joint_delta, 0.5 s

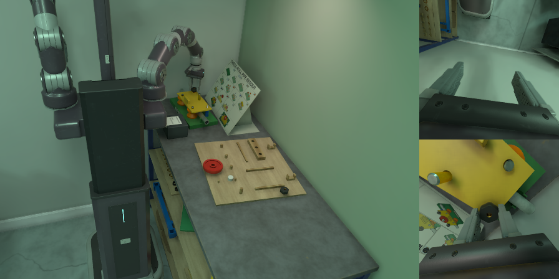R joints 39 62 18 53 -1 48 0, 466 -522 112, -2 0 -100, 62 79 -1, 36. L joints 4 7 7 114 0 53 -4, 387 207 366, 0 0 -100, 0 100 0, 94. Torso joints 900. Base. Camera -1322 80 1082, 76 -31 -58, -32 -94 8

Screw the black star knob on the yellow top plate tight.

R499501499499500502531510
